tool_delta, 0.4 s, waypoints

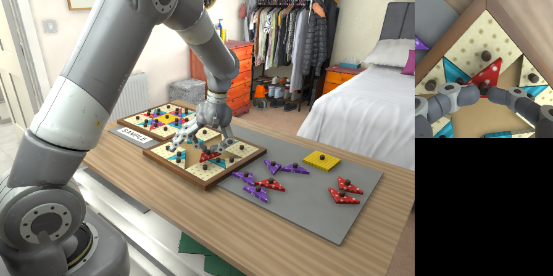R -1 457 835, -15 99 1, -99 -15 3, 8, tips 0 -17 158, 30 114 165, 0 14 160, -30 114 165. Base. Camera 533, 0 44 90, 100 1 0

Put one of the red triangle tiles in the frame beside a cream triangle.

R492552513500504483492t500502499i500500500m500497498r500500500 B500500500
